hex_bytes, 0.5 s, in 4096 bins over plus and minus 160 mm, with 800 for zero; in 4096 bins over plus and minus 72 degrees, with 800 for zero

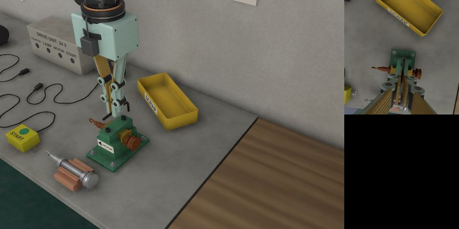R -138 534 700, 0 100 0, 82 0 -58, 4. Camera 1482, 1 62 78, 100 -1 0

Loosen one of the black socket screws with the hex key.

4A982A7F7857777767FFE
